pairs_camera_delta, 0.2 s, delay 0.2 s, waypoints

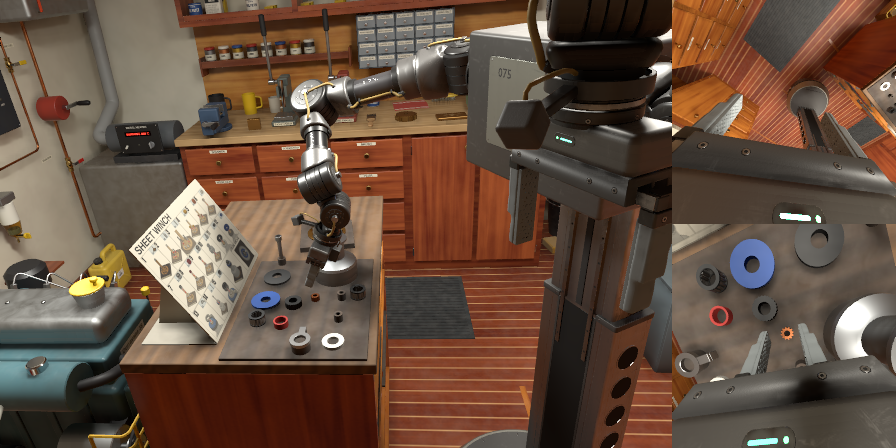R -61 135 1295, -29 81 51, 23 -46 86, 40. L 196 28 420, 8 89 44, -39 -38 84, 110. Base. Camera 771, -9 -89 -44

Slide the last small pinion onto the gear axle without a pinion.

R: position x=+2 y=+21 z=+9 rotation rx=-0.3 ry=+0.1 rz=+0.2 | L: position x=+0 y=-1 z=+0 | base forward=+0 left=+0 turn_left=-0.1
